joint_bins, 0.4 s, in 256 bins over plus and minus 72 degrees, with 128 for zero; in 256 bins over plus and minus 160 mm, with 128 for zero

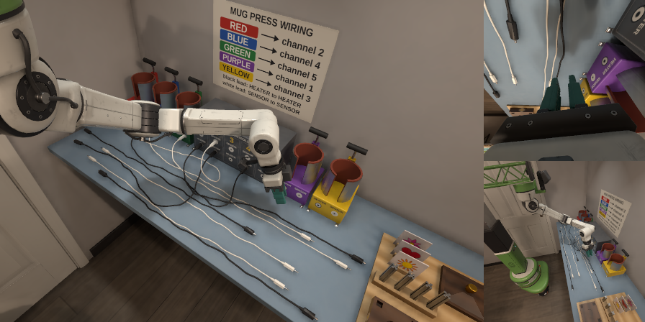R joints -25 50 83 93 -51 -76 5, 755 -295 102, 14 -33 -93, 92 39 0, 20. Torso joints 528. Base. Camera 228 -443 736, 63 36 -69, 55 -83 8

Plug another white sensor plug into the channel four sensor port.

153 134 122 107 114 131 159 53 128 128 128 128
